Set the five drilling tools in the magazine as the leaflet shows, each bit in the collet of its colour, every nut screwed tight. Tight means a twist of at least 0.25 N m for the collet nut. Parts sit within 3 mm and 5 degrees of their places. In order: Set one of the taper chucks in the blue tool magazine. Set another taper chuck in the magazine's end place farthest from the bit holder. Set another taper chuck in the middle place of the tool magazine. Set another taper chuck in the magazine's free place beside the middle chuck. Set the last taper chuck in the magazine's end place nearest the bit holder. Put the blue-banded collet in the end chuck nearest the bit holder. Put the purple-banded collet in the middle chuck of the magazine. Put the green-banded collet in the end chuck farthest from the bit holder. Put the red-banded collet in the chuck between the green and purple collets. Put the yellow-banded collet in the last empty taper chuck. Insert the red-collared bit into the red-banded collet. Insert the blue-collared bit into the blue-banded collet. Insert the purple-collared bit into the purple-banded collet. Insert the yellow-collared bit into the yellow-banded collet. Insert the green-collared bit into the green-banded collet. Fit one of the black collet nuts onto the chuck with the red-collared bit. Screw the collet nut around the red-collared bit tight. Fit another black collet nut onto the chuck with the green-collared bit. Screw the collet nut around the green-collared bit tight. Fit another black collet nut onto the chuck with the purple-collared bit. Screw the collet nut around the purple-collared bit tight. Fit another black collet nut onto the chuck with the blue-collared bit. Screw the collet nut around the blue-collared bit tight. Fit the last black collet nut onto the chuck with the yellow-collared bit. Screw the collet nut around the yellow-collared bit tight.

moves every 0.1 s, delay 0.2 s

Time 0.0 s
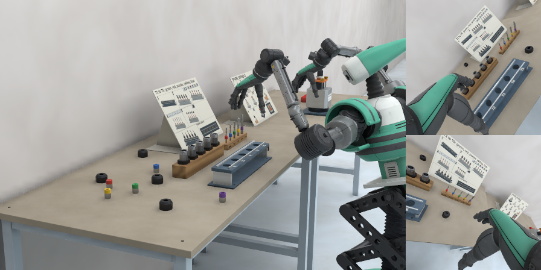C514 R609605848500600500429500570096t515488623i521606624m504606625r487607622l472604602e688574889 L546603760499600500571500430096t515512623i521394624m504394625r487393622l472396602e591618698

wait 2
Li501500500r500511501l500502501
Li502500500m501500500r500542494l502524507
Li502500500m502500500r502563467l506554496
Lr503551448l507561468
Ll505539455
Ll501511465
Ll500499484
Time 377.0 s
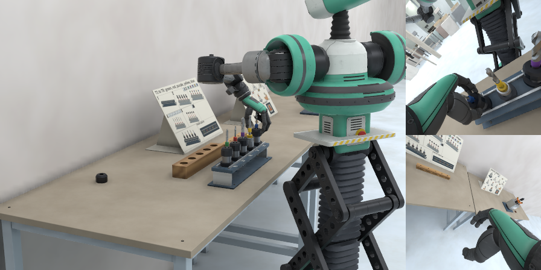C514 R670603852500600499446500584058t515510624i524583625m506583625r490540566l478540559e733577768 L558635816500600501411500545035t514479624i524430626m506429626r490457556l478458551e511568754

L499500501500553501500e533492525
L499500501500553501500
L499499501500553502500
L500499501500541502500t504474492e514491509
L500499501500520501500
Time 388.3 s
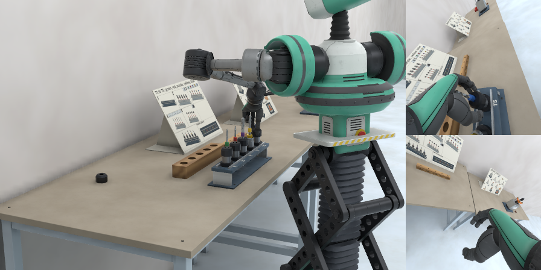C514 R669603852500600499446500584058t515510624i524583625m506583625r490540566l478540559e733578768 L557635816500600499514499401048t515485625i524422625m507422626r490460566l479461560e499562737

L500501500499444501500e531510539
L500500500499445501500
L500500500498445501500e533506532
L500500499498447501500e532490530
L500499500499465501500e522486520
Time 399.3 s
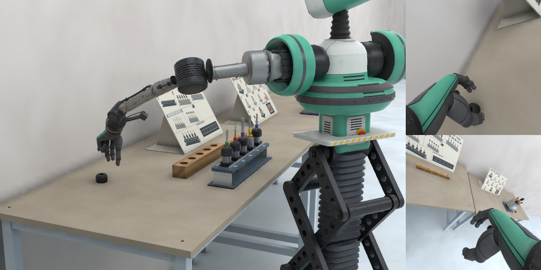C514 R670603852500600499446500584058t515510624i524583625m506583625r490540566l478540559e733578767 L421649757502600500549499413059t515490624i523417625m506416626r490460566l479461559e493564692

L486513494500482501500
L494508497499489501500
hold
hold
L500501500
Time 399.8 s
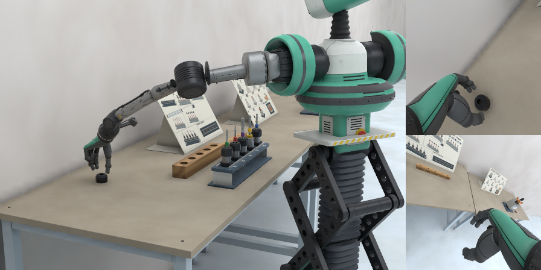C514 R670603852500600499446500584058t515510624i524583625m506583625r490540566l478540559e733577768 L412655753501600500571499430059t515490624i523417625m506416626r490460566l479461559e493568699

hold
hold
L501508501501500501500t500497500i500503500m500503500
L501517501t500495500i500505500m500505500
L501517500t500495500m500505500
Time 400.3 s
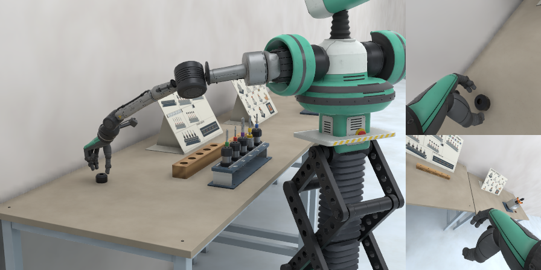C514 R669603852500600499446500584058t515510624i524583625m506583625r490540566l478540559e733577768 L412655753501600499571499430059t515490624i523417625m506416626r490460566l479461559e493568699

L500512500t500495500i500505500m500506500
L500506501t500496500i500505500m500506500
L500502500t500496500i500505500m500506500
Lt500496500i500505500m500506500
Lt500496500i500505500m500506500
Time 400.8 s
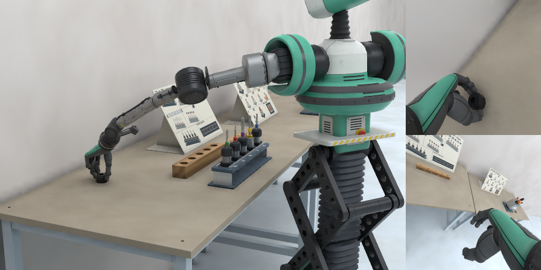C514 R669603852500600499446500584058t515510624i524583625m506583625r490540566l478540559e733577768 L412662753500600500571500430045t515484624i523424625m506424626r490460566l479461559e493573702

Lt499500500i500505500m500501499
Li500501500m500502499
L500499500t500489498i500504499m500506498r500500499l500500499
L500495500t502480496i499507498m500510497r500500497l500500497
L502489501500499500500t502480496i499508498l501500497
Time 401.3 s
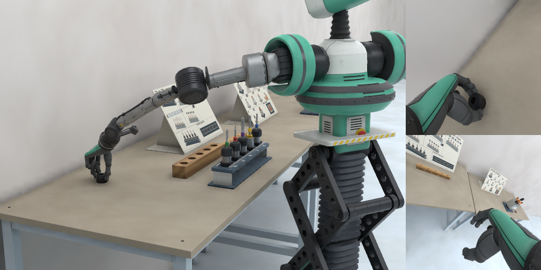C514 R670603852500600499446500584058t515510624i524583625m506583625r490540566l478540559e733577768 L412662753500600500571500430039t515483625i523429626m506429625r490460566l479461559e493573702

L514484505500498500500t502480496i499508498m499511497r500500497
L528481510500496500500r500500497l501499498
L537482513501496500500t502479495i499510498m499512496l501500498
L539485514501496499500t502476494i499511498m500513496r500500497l500500498
L541486515500496498500t502473493i499512497m500514495r500500497l500500498
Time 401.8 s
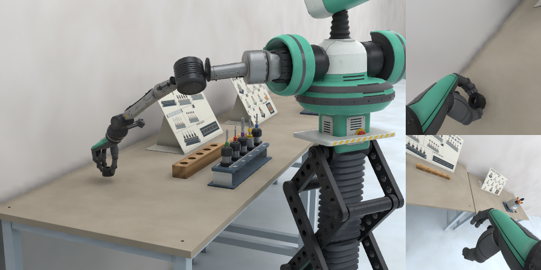C514 R669603852500600499446500584058t515510624i524583625m506583625r490540566l478540559e733577768 L417656755500600500573500432035t516480624i523430625m506430626r490460562l479461556e493564695

L544484516500495499500l500500498
L545481517500495499500r500499497l500499498
L545478517500495500500
L546478517500494500500
L546479517500494500500r500499499l500499499
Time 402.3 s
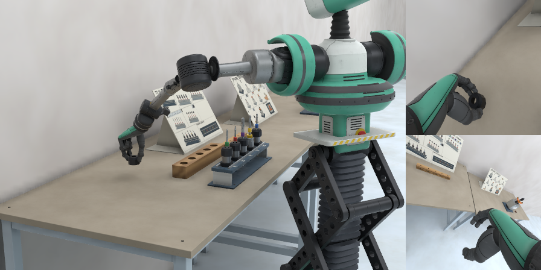C514 R669603852500600499446500584058t515510624i524583625m506583625r490540566l478540559e733577768 L442646763500600500579500439035t516480624i524431625m506430626r490460558l479460552e496560681

L546480517499495499500
L546481516499495499500
L546481517499495499500r499499499
L547480517499495499500
L547480517499495499500
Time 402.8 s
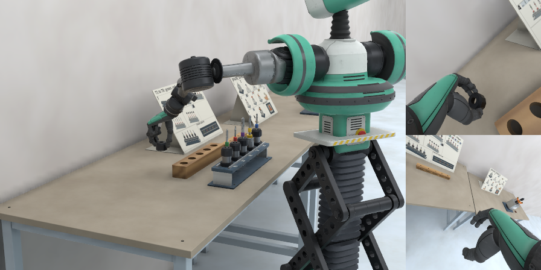C514 R669603852500600499446500584058t515510624i524583625m506583625r490540566l478540559e733577768 L467635772499600501585501448035t516480625i524431625m506430626r490459557l478459551e497561676

L547481517499495499500e494495521
L547481517499495499500e493496526
L547481517499495499500e492495532
L547480518499495499500e492490537
L547480517499495499500e494489542
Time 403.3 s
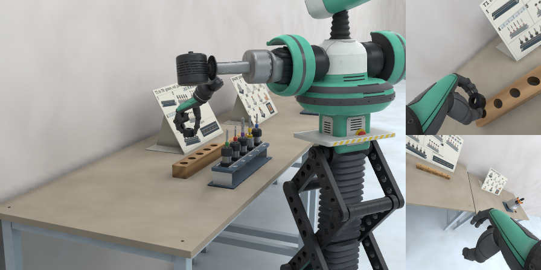C514 R670603852500600499446500584058t515510624i524583625m506583625r490540566l478540559e733578768 L492625780500600501590501456035t516480625i524431625m506430626r490458556l478459551e494558685

L547480517499495500500e496486546
L548481517499495500500e499484550
L548480518500495499500e504482553
L548480518499494499500e509483554
L547479517499495499500e514485554
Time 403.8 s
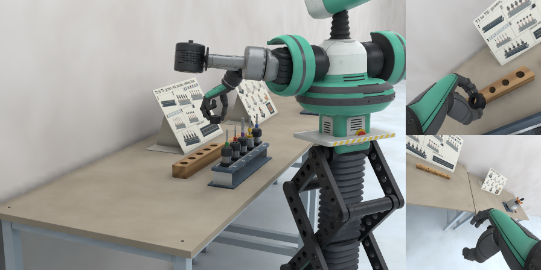C514 R670603852500600499446500584058t515510624i524583625m506583625r490540566l478540559e733578768 L518614788499600501594501465035t516480625i524431625m506430626r490458556l478459551e492552708

L547481517499495499500e518486552
L546487517500495499500e525479551
L544500515500495500500e528480548
L533514511500496500500e526486538
L516526506e515501523
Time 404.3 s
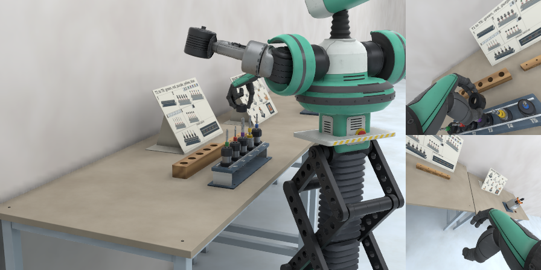C514 R670603852500600499446500584058t515510624i524583625m506583625r490540566l478540559e733577767 L543606797500600501597501474035t516480625i524431625m506430626r490458556l478459551e500542736

L503534501e505513512
L499537498e502518509
L499532499e502515507
L500524500500500500500t501473493m500513496r500499499
L500514500
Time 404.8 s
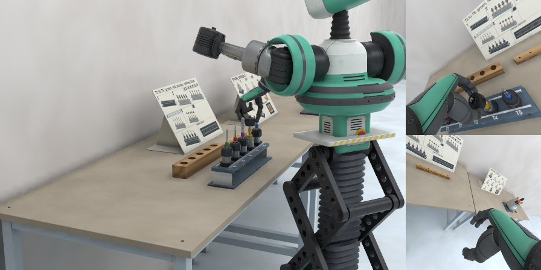C514 R669603852500600499446500584058t515510624i524583625m506583625r490540566l478540559e733578768 L549622799500600500597500477035t516480625i524431625m506430626r490458556l478459551e508544748

hold
L500500499
hold
hold
L500500500
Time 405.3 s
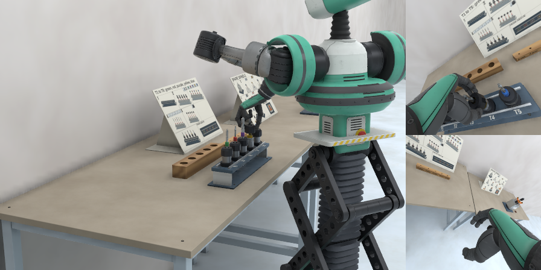C514 R670603852500600499446500584058t515510624i524583625m506583625r490540566l478540559e733578768 L549627799500600500597500477035t515480625i524431625m507430626r490457556l478459551e508547750

L500503500
L500505500
L499505499
L499505499
L500505499
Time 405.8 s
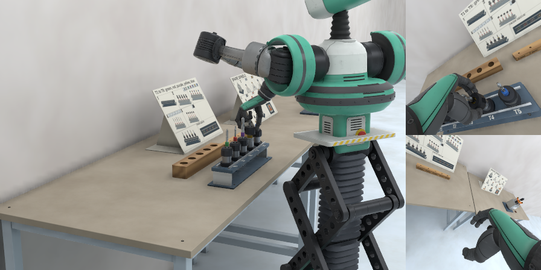C514 R670603852500600499446500584058t515510624i524583625m506583625r490540566l478540559e733578768 L549629799500600500597500477035t515480625i524431625m507430626r490457556l478459551e508548750

L500505500
L500505500
L500505500
L500505499
L500505499
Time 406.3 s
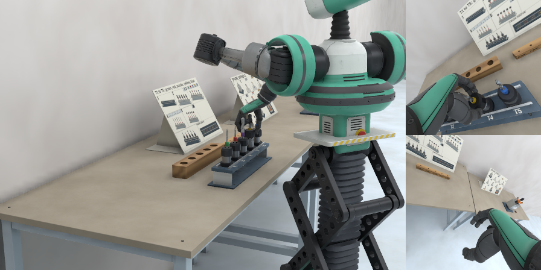C514 R670603852500600499446500584058t515510624i524583625m506583625r490540566l478540559e733578768 L549632799500600500597500477035t515480625i524431625m507430626r490457556l478459551e508550751

L500505500t503473492
L500503500
L500499500
hold
hold
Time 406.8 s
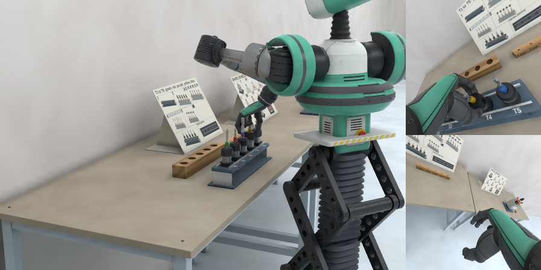C514 R670603852500600499446500584058t515510624i524583625m506583625r490540566l478540559e733578768 L549634799500600501597500477035t515480624i524431625m507430626r490457556l478459551e509551751

hold
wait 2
L500500500500523500500
L500500500500546499500e481485471
L501500500500555499500
L501500499500555499500e473501449
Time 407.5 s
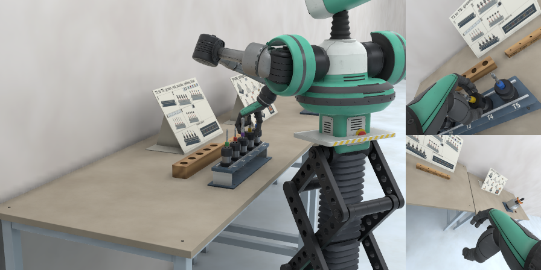C514 R670603852500600499446500584058t515510624i524583625m506583625r490540566l478540559e733578768 L549634799500600500590500456035t516480624i524431625m507430626r490457556l478459551e507550749

L502500499500556499500e471517439
L501500498501555499500e478515441
L501500498501553499500
L502500498501550499500t501474493i498513497
L502499499501540499500
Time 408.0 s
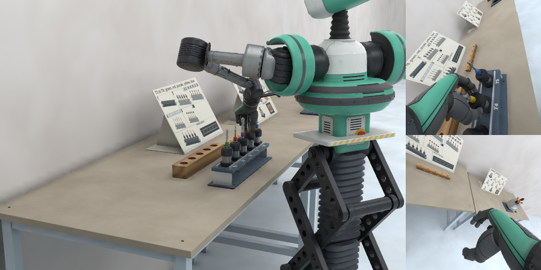C514 R669603852500600499446500584058t515510624i524583625m506583625r490540566l478540559e733578768 L549634799500600499519499402035t517479624i524430625m507430626r490457556l478459551e494551724

L501499499500529498500
L501499499500523499500
L500499499500521500500e507478511
L500499500500521500500e503494507
L500500500500523500500e495517496
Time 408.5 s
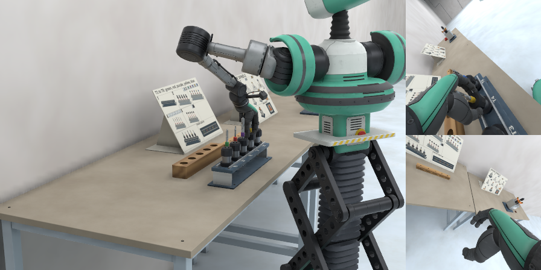C514 R669603852500600499446500584058t515510624i524583625m506583625r490540566l478540559e733578768 L550634799500600500449500414035t516479624i523430626m506430626r490457556l478459551e495542719

L500499499500527500500e491535492
L500500498499530500500e493540494
L499500498499532500500
L499500498500540500500
L499500498500550500500
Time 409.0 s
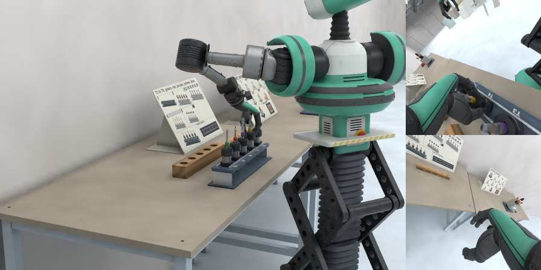C514 R669603852500600499446500584058t515510624i524583625m506583625r490540566l478540559e733578768 L550634799500600499415500447035t516479624i523430626m506430626r490457556l478459551e493552719

L499500498500555500500e513510541
L499500499500556500500
L499500499500556500500e521503545
L498500499499556501500
L498500499500556501500e525499539
